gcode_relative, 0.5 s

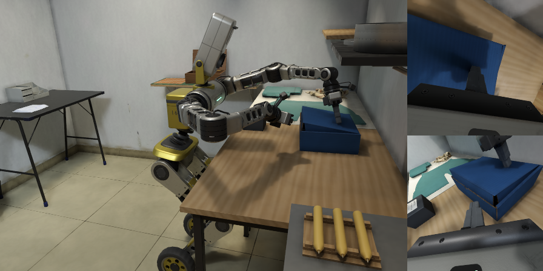R 437 -27 893, 44 80 -41, 86 -50 -5, 0. L 637 56 879, 27 -29 -92, 4 -95 32, 0. Base. Camera 526 -1364 1307, -32 88 -34, 94 33 -4

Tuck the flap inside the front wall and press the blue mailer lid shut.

T1 G91 G1 X-5.7 Y-24.2 Z9.5 A-2.5 B-1.3 C-1.4 S0.2
T2 G91 G1 X-0.3 Y0.8 Z-2.7
